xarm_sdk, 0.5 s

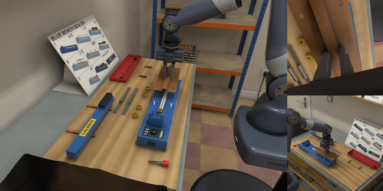R 476 -76 979, 0 -1 -100, -100 -2 0, 18. Base. Camera 380 759 1408, 20 -82 -54, -97 -25 2
arm.set_servo_cartesian([476.1, -76.1, 978.9, 179.8, -0.4, -88.8])
arm.set_gripper_position(140)
base.move(0.0, 0.0, 0.0)

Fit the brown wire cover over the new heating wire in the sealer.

arm.set_servo_cartesian([471.0, -2.0, 964.3, 179.7, 0.1, -89.5])
arm.set_gripper_position(71)
base.move(0.0, 0.1, 0.0)
